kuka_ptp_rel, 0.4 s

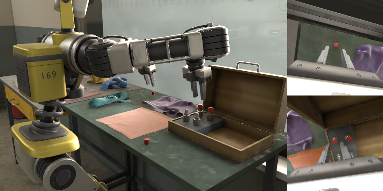R joints 103 46 -105 102 -93 76 -121, 491 -198 895, 21 0 -98, -3 -100 0, 32. L joints 81 35 -85 57 76 -69 23, 640 290 832, 31 1 -95, 0 -100 -1, 40. Torso joints 339. Base. Camera -343 -896 1207, 59 76 -28, 78 -62 -1

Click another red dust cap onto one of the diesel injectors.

R: PTP_REL {A1 1.54, A2 0.92, A3 -0.03, A4 6.54, A5 -1.29, A6 3.70, A7 18.78}
